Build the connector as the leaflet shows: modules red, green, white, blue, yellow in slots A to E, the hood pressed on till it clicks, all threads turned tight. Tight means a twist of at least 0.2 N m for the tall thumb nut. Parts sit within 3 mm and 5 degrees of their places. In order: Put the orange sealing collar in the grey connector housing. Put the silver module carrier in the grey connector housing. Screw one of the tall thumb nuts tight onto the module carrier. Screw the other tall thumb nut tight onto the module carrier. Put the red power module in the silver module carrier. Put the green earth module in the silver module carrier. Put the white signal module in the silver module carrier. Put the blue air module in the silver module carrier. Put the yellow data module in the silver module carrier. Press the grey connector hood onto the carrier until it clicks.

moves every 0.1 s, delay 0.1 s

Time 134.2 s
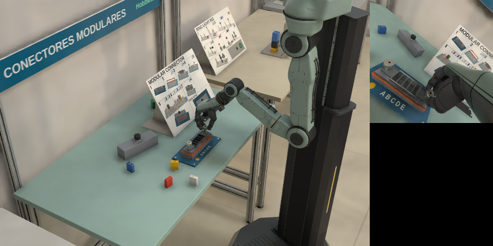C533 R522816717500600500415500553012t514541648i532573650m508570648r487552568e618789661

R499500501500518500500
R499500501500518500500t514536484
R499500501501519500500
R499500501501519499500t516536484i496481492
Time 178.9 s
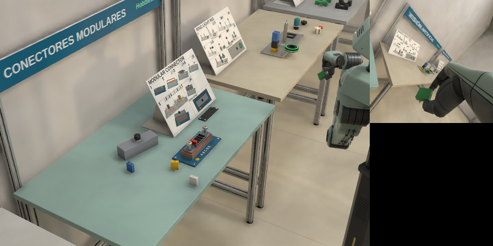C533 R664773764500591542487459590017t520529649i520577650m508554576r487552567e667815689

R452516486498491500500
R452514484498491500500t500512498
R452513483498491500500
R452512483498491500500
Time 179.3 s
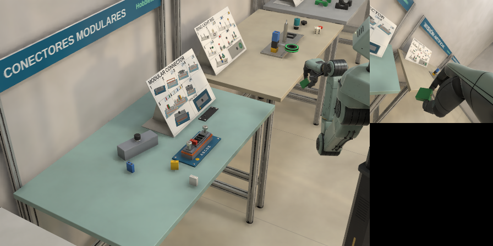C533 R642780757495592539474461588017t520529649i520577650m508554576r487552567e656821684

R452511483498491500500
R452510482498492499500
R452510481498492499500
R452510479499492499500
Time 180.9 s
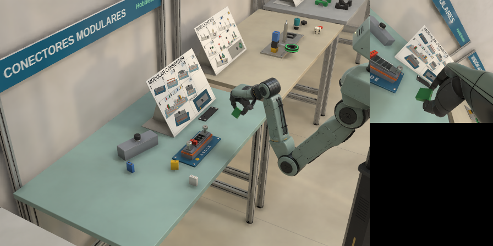C533 R557795719499594534431475568017t519529649i520577650m508554576r487552567e611824659

R451506476507494488500
R452505476508495487500
R453505477509495486500
R454506478509495485500
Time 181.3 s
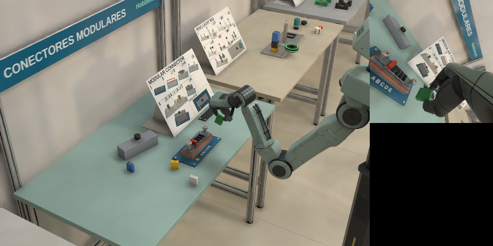C533 R536797709514589543422483560017t519529649i520577650m508554576r487552567e598820649

R456509479509496485500
R458514480509497486500
R462518482508497487500
R473521488506497491500
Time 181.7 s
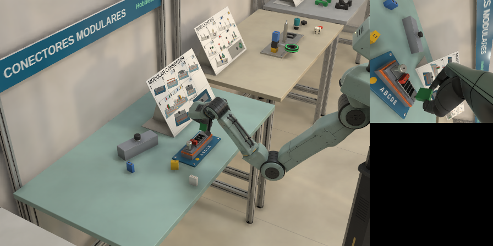C533 R517801700531577556416494554017t519529649i520577650m508554576r487552567e587814640

R485521494503498495500t502512497
R495513498
hold
hold
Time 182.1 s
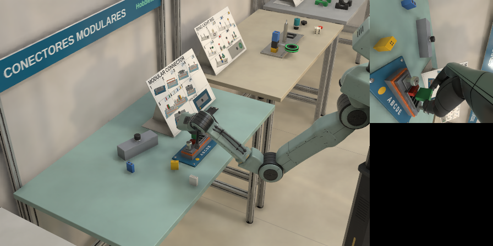C533 R509808696537570561414500552017t520530649i520577650m508554576r487552567e585813636

R500500501
hold
R500502502501499500500
R501503503
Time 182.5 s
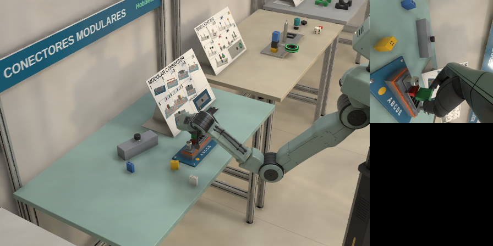C533 R509809696536570561414500551017t520530649i520577650m508554576r487552567e585813636

R501504503
R501505501
R501506500
R500506500
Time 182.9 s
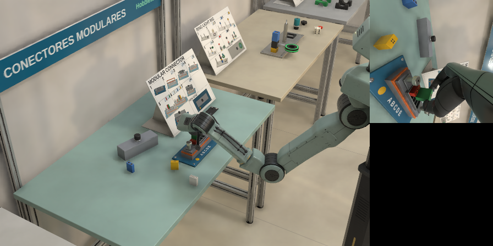C533 R509810697536570562414499551017t520530649i520577650m508554576r487552567e587814637

R500506500
R500505501
R500505501
R500505500
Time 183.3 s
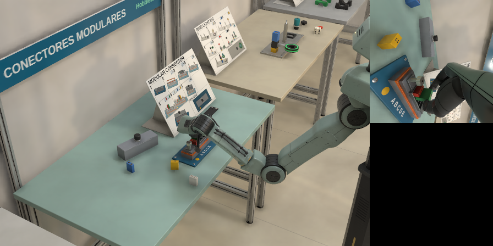C533 R509813697536570562414499551017t520530649i520577650m508554576r487552567e588815636

R500506500
R500506500
R500506500
R500506500
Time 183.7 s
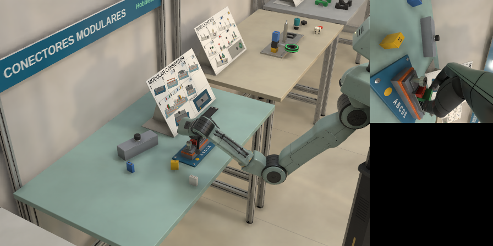C533 R509815697536570562414499551017t520529649i520577650m508554576r487552567e589816636

R500506500
R500506500
R500505500
R500504500
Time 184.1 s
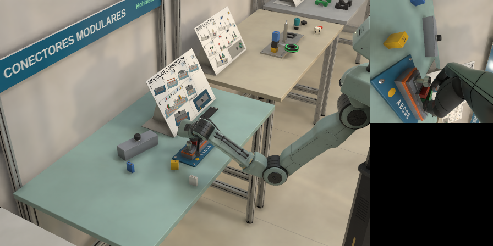C533 R509818697536570562414499551017t520529649i520577650m508554576r487552567e590817636

hold
hold
hold
R500500501t501507499i501494499
R500501501t500501500i500499500
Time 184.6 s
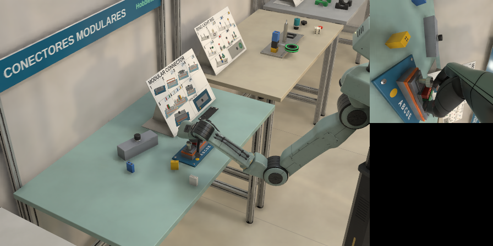C533 R509819697536570562414499551017t520529649i520577650m508554576r487552567e590817636

R500501500t500499500i500501500
R500501500
Rt500499500i500501500
R500497500i500501500
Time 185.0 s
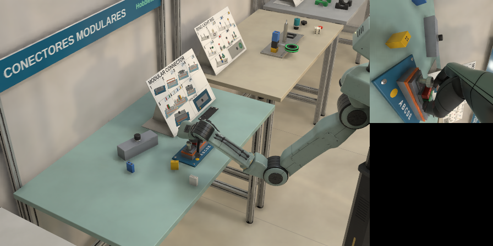C533 R509820697536570562414499551020t520527649i520579650m508554576r487552567e590818636

R500486500499500501500t500496500i499504500
R501476500497499503500t500493500i499510500m500498504r500498505
R502477500494499508500t500491500i499512500m500499509r500496508
R503485499491498512500t500492500i500510500m500498509r500497508
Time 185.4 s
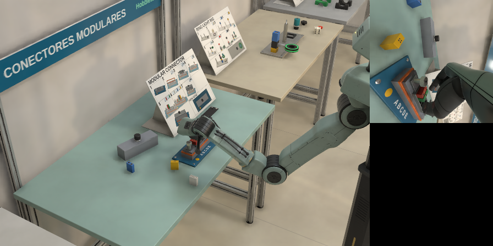C533 R509814697534572561413498550026t519524649i520584651m508553577r487551568e589816637

R503496499490497513500t500496500m500500508r500499507
R503503499490497514500t500499500
R502504496490497514500t500501500m500501503r500500503
R503502493489497514500
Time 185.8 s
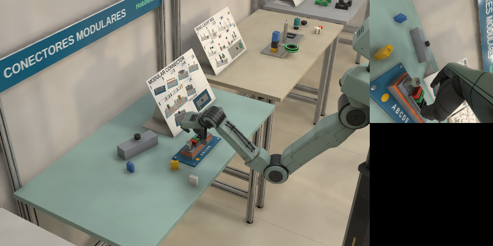C533 R509812696516585551413488547037t519517649i520594651m508552588r487548578e593819640

R503498490489497514500t500501500
R503494487489497514500
R502489482489497513500
R502486478488498513500
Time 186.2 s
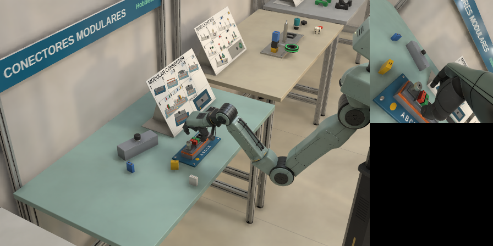C533 R509811691495593536414477546036t519518649i520594651m508552589r487548579e600823642

R502487469487498512500
R501491461487497509500
R499497455487497505500
R498503452488498501500
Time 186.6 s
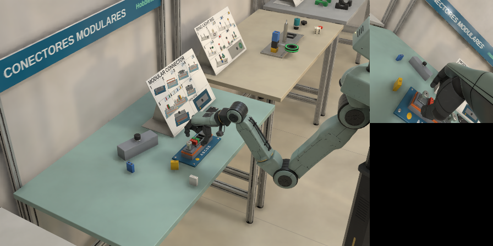C533 R509806677477596518417471548036t519518649i520594651m508552589r487548579e603825640

R497507451488498498500
R496508452488498495500
R495510454488498491500
R495513458488498489500
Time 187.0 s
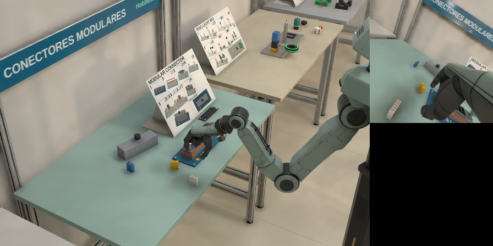C533 R508808655478598500415481550036t519518649i520594651m508552589r487548579e602825634

R496515469491498491500
R498514481494499495500
R499508491497500498500
hold
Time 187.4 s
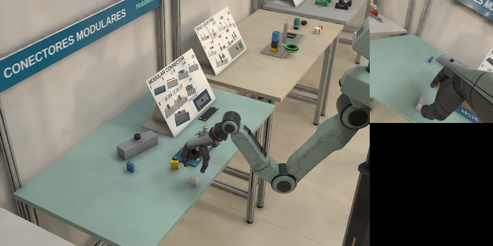C533 R507815640491599486413499549036t519518649i520594651m508552589r487548579e598823631

hold
hold
R500508500t500504500i500495500
R501517500t500505500i500494500
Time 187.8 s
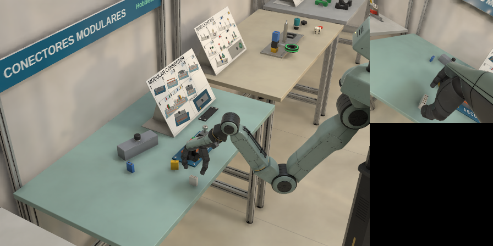C533 R507815639491599486413499549036t519518649i520594651m508552589r487548579e598823630

R501520500499500500500t500505500i500493500
R501519500t500505500i500493500
R501516501t500504500i501492500
R500511501t500505500i501492500
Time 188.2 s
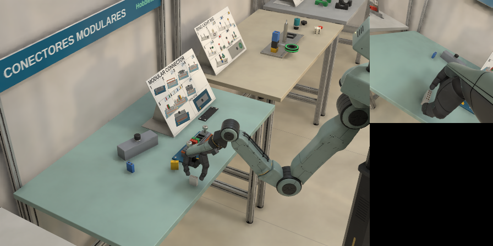C533 R508824639492598485413500549025t520524649i520585651m508552589r487548579e603827630

R500506500t500505500i501492500
Rt500505500i501492500
Rt500501499i500497499
Rt500505499i500494498m500500499r500500499
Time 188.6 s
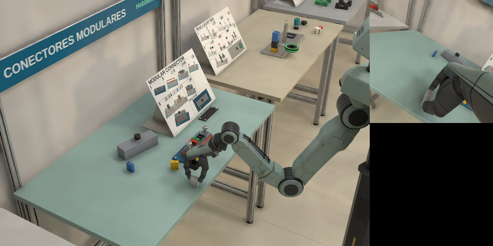C533 R508826639491598485413500549018t520528649i521577651m508552589r487548579e605828630

Rt501510498i501491497m500500496r500500497
Rt501512498i502489497r500500496
Rm500500496r500500496
Rt501512498m500500496r500500497
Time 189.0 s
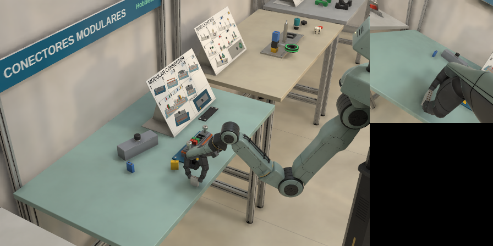C533 R508826639491598485413500549017t520528649i521576650m508553586r487548576e605828630

Ri501489497m500500496r500500497
Rm500500496r500500497
R500498500m500500496r500501497
R501487501m500500496r500501497
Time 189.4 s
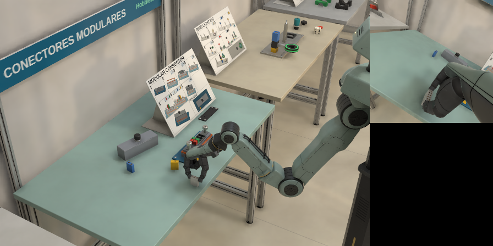C533 R508826639491598485413500549017t520528649i521576650m508553580r487548572e605828630

R502475504502500502500
R504468512505501505500m500501498r500501498
R507467520508502509500
R509472528510502511500
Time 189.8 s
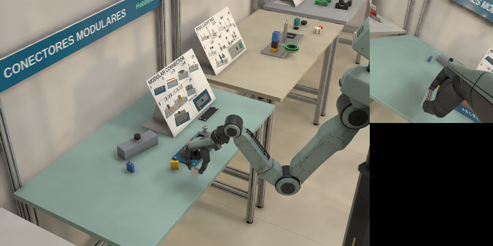C533 R508815643485598490414492550017t520528649i521576650m509553577r487550569e602826631

R510478535510502511500m500501499r500502499
R509479540509502508500
R508479542507502505500
R506480544504502503500
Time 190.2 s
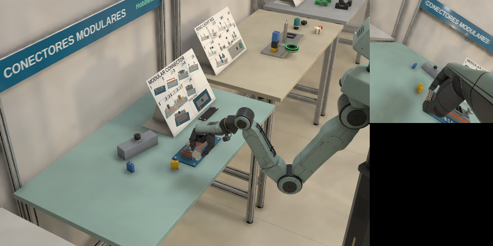C533 R512804659471596504418473550018t520528649i521576650m509555576r487552568e605827634

R505483547
R503487549499501497500
R500491550496501494500
R497496548493501492500
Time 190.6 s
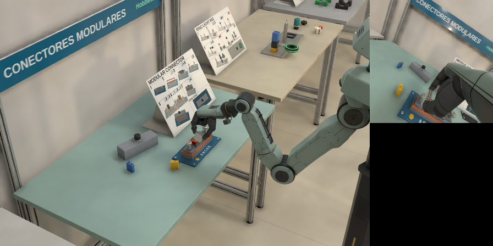C533 R514798681473596505418474551018t520528649i521576650m509555576r487552568e601823645

R496501546490500490500
R495510540489500490500
R495519532489500491500
R496523518493500494500
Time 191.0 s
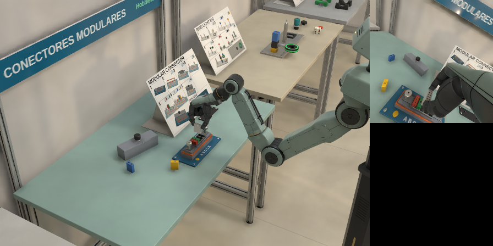C533 R512801699488599490416495554018t520528649i521576650m509555576r487552568e594813661

R498521507498500497500
R500513501
hold
hold
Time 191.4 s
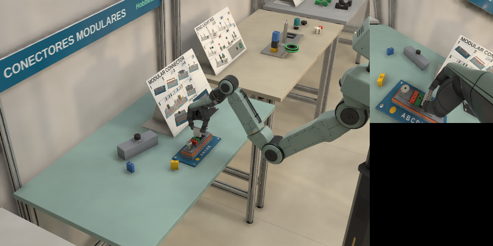C533 R512808702492599486416501554018t520528649i521576650m509555576r487552568e595812664

hold
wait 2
R500500499
R500500499
hold
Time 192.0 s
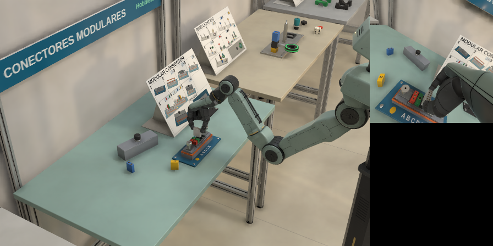C533 R512808702492599486416501554018t520528649i521576650m509555576r487552568e595812664

hold
R500501500
R500503500499499500500
R500505499
R500506500500499500500
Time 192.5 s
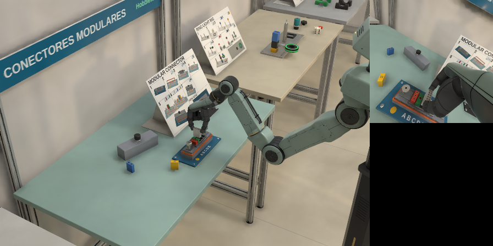C533 R512808702492599485415501553018t520528649i521576650m509555576r487552568e595812664

R500506500
R501505500
R501505500
R500505500
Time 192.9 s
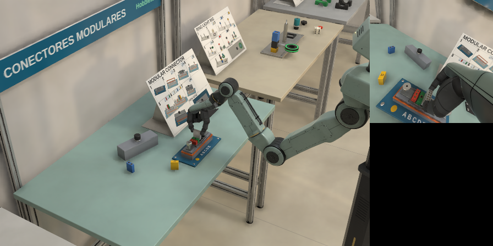C533 R512811702492599485415501552018t520528649i521576650m509555576r487552568e596814663

R500505500
R500505499
R500506499
R500506500
